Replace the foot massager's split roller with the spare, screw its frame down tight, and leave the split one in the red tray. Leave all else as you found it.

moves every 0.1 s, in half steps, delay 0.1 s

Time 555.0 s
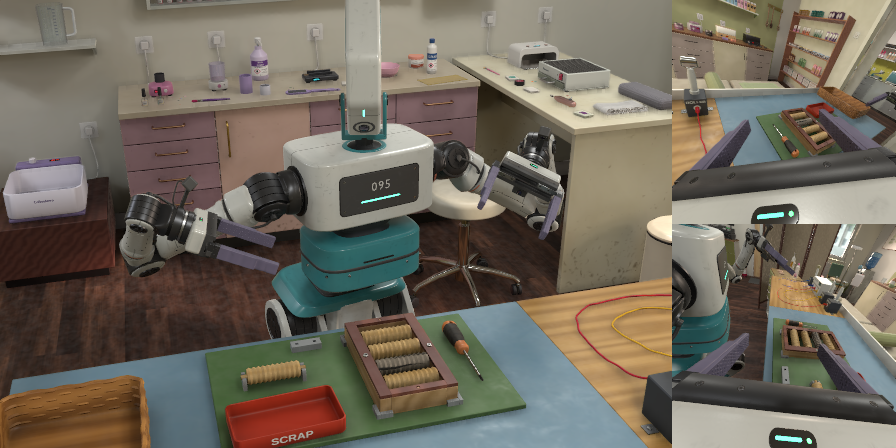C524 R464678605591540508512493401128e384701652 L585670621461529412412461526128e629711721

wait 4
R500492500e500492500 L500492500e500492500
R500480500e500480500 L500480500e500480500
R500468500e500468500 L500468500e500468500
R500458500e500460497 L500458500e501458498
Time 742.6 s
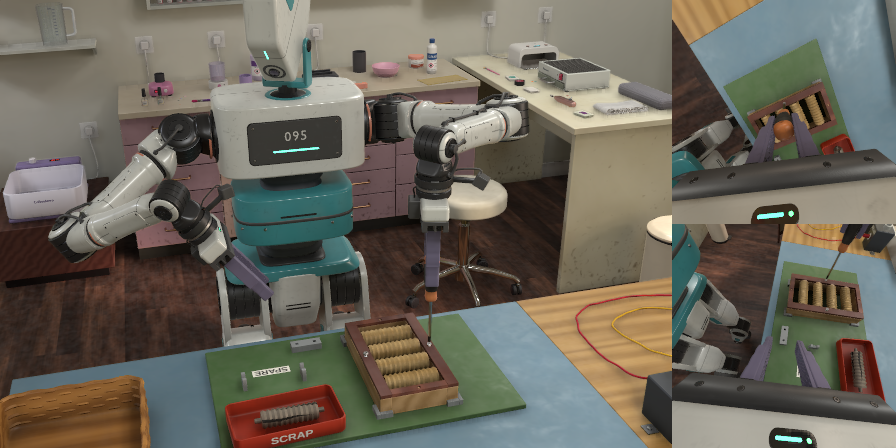C524 R460691593560579515524500403043e361671616 L539681579500600500495500400030e583621640

L498500499500392500500
L498500499502392501500e497490500
L500498500502392501500
L500498500500392500500
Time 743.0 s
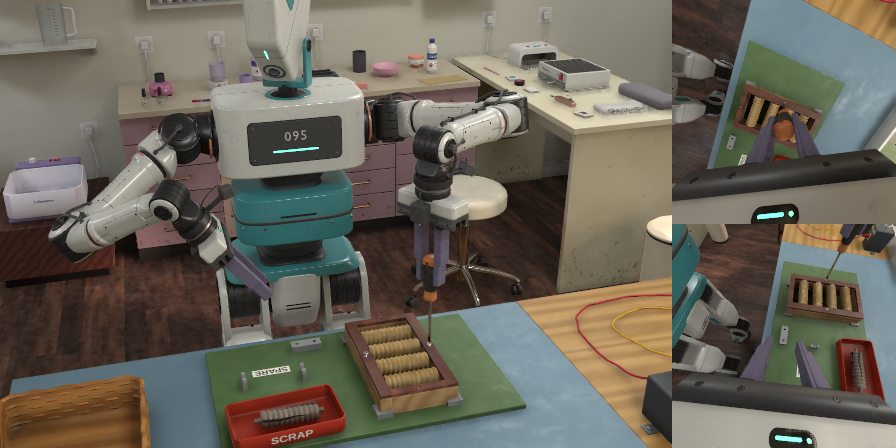C524 R460691592560579515524500403043e361671616 L539681579500600500578500437030e582619640

L500502500500392500500e498488503
L500500500500392500500
L498498499500392500500
L498500499500392500500
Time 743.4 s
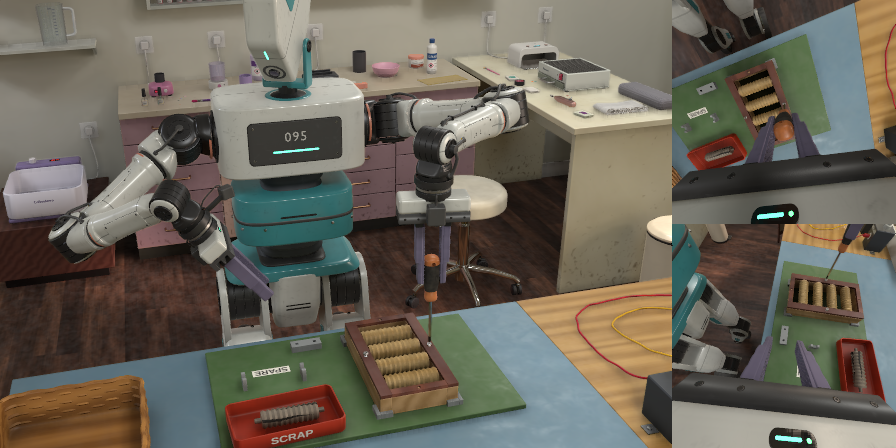C524 R460691593560579515524500403043e361671616 L539681579500600500599500515030e582617641

L501500498500392500500e498486503
L501502498500396500500
L500508500500424500500
L500516500500464500500
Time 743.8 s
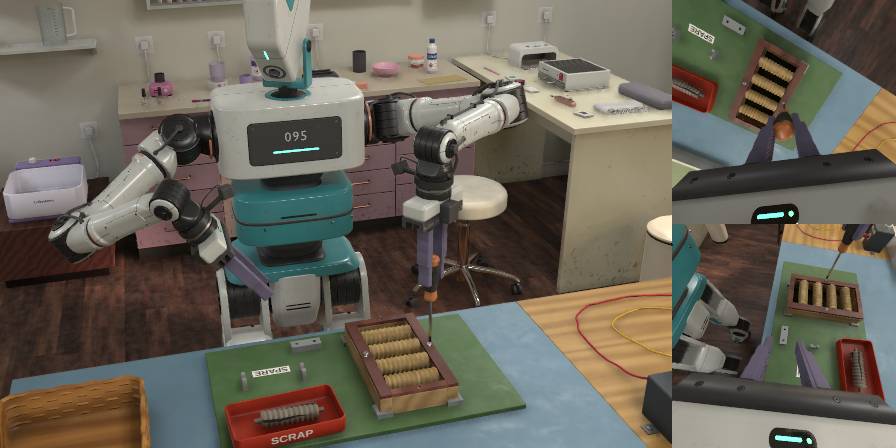C524 R460691592560579515524500403043e361671616 L539681579500600500564500577030e581614641

L500512500500524500500
L500510503500578500500e503508500
L500510503500600500500e504508501
L502510501500604500500e504512498
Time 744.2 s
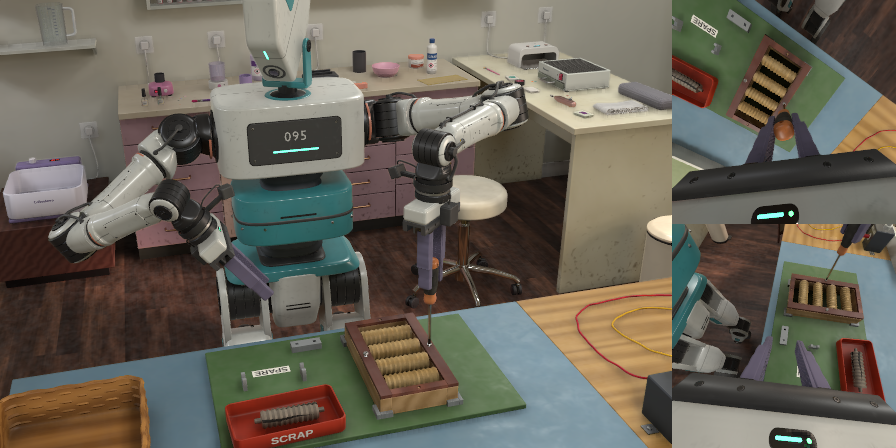C524 R460691593560579515524500403043e361671616 L539682579500600500558500581030e582615641

L502510501502606501500e502514497
L502510501502606501500e502514497
L502510501500606500500e502514497
L500510503500606500500e504512501
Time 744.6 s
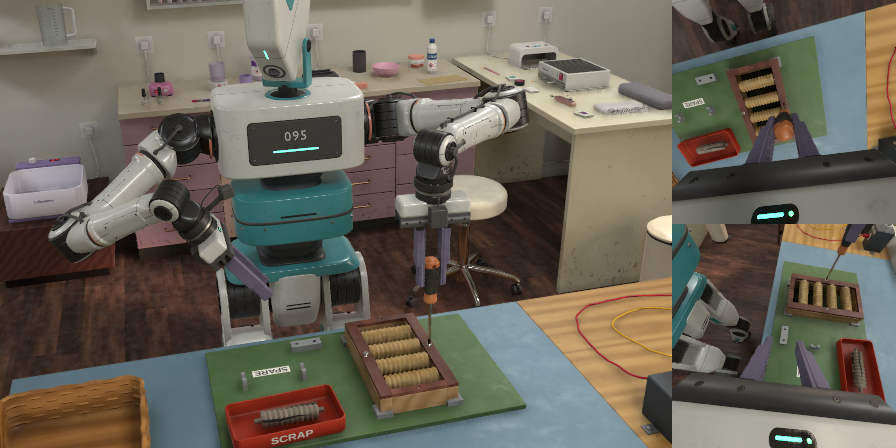C524 R460691593560579515524500403043e361671616 L539682579500600500600500506030e582617640

L502510501500604500500
L502510501502604501500
L502510501502606501500
L500510500500606500500e501510498
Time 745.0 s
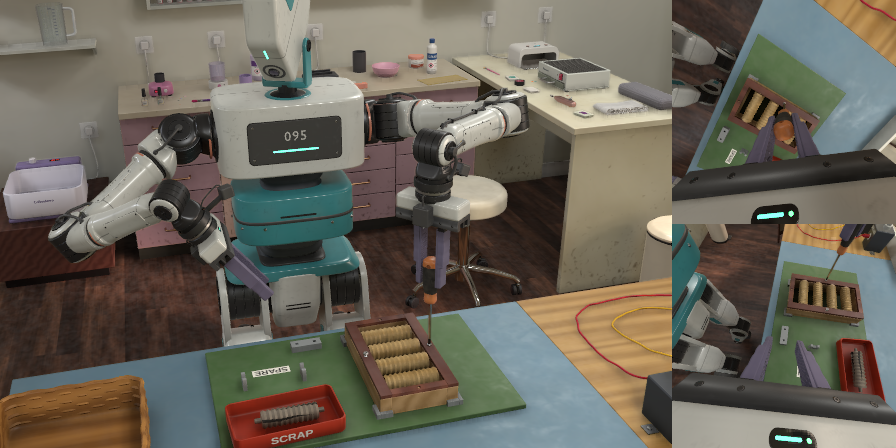C524 R460691593560579515524500403043e361671616 L539682579500600500575500433030e583620640

L500510500500606500500e500506497
L502510501500606500500e503510500
L502510501502606501500e503512500
L502510501502606501500e503512500
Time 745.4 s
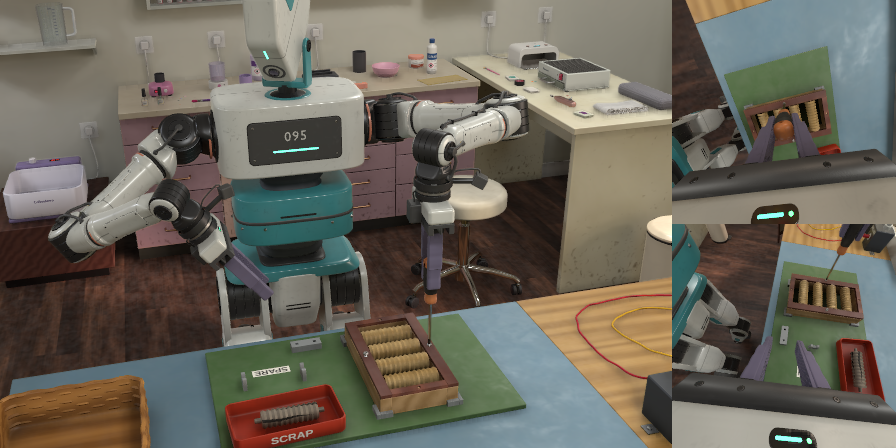C524 R460691593560579515524500403043e361671616 L539682579500600499504499400030e583621640

L500510500500606500500e503512500
L500510500500606500500e503512500
L500510500502606501500e500508497
L500510500502604501500
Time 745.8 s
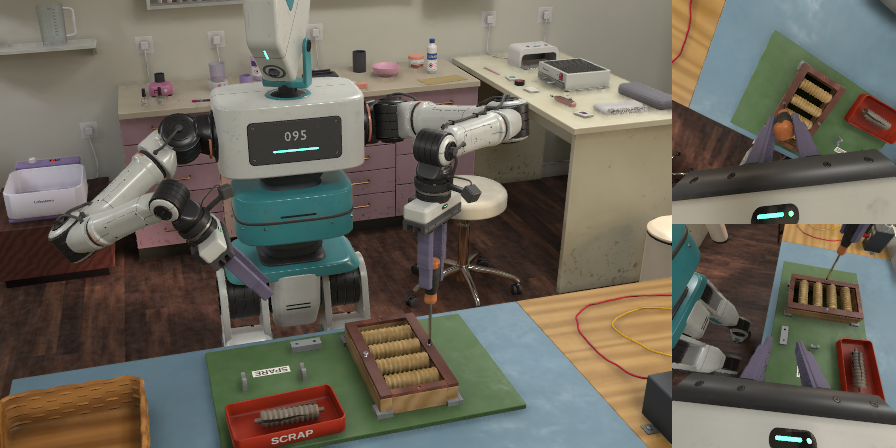C524 R460691593560579515524500403043e361671616 L539682579500600499432500427030e583623640

L500510500500604500500
L502510501500606500500
L502510501502606501500
L500510500503598500500e498508496
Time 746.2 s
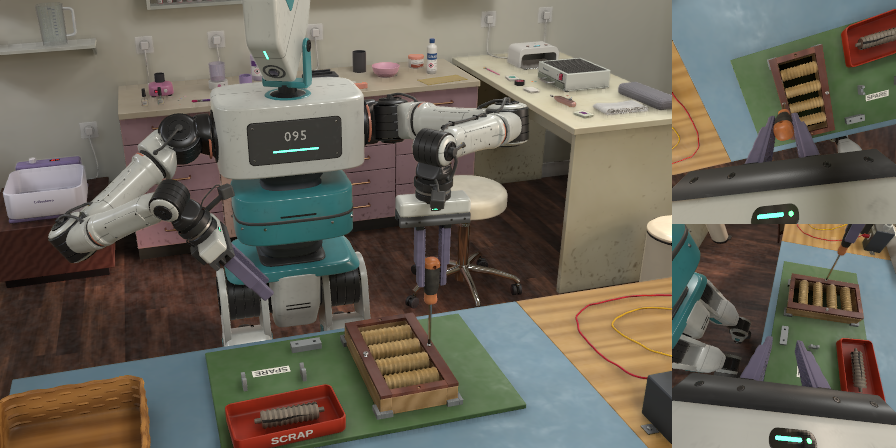C524 R460691593560579515524500403043e361671616 L539682579500600499400500497030e583624639

L500510500503562500500e498500499
hold
L502510501502506501500
hold
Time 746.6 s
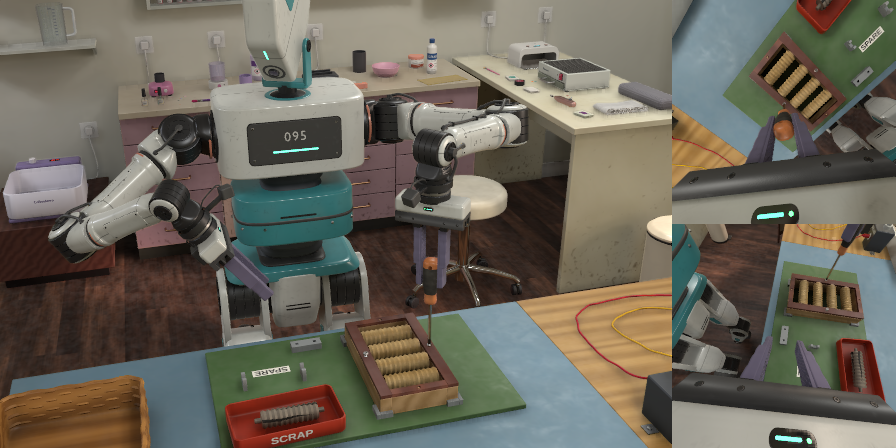C524 R460691593560579515524500403043e361671616 L539682579500600500409500542030e583625639

hold
L502500501500494500500
L502492501500480500500
L502490501502446501500
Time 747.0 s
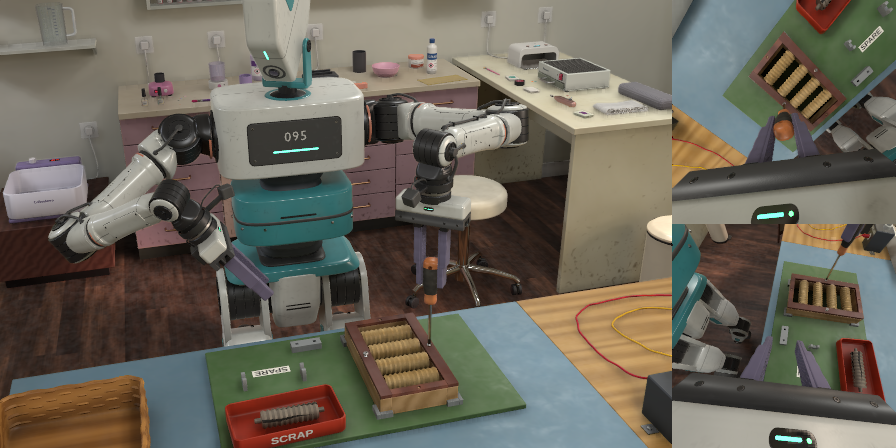C524 R460691593560579515524500403043e361671616 L539682579500600500409500542030e583625639

L500494500502412501500
L500498500500396500500e500490503
L499500502500392500500
L499500502500392500500
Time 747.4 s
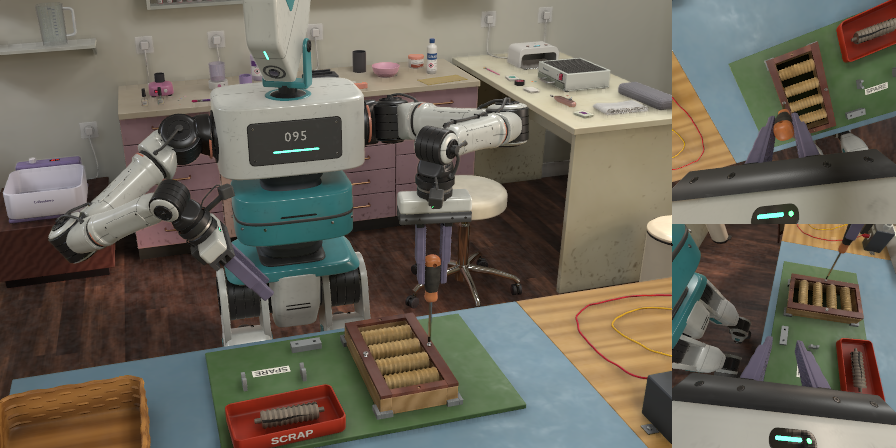C524 R460691592560579515524500403043e361671616 L539681579500600500401500483030e583623639

L500500500500392500500e499490502
L500500500500392500500
L499498502500392500500
L499500502500392500500e499490502
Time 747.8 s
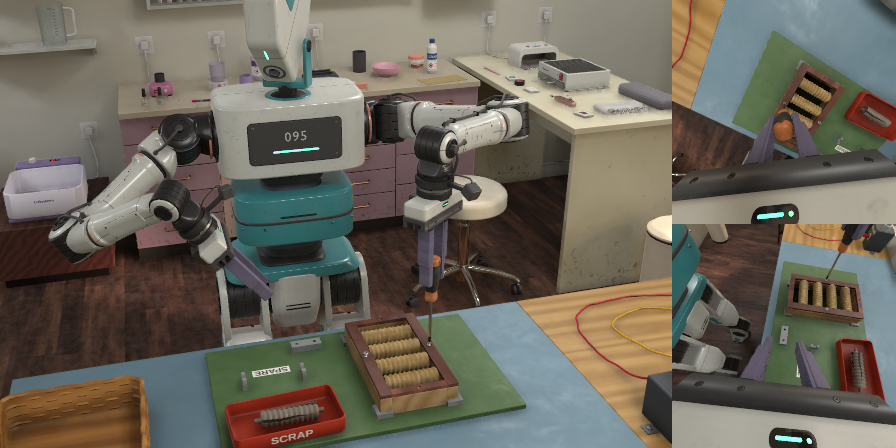C524 R460691593560579515524500403043e361671616 L539681579500600500446500416030e583622640

L500500500500392500500
L500500500502392501500
L500500500502392501500e497490500
L500500500500392500500
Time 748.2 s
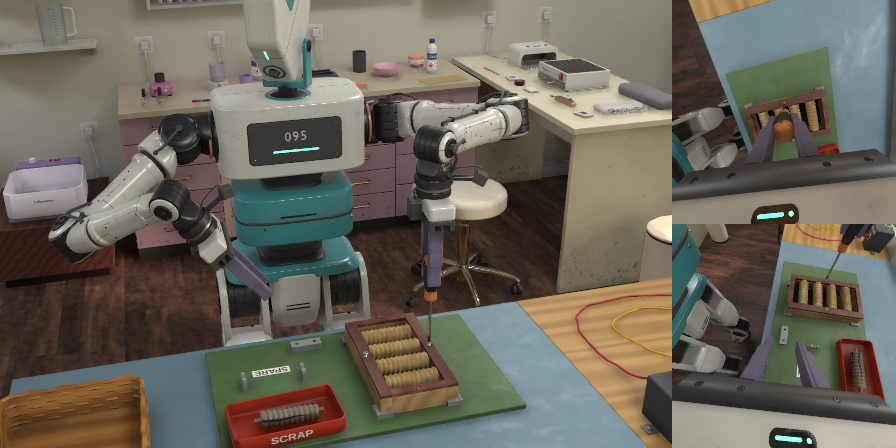C524 R460691593560579515524500403043e361671616 L539681579500600500526500403030e583620640

L498498499500392500500
L500500500500390500500e497488500
L500500500500390500500
L500500500500392500500
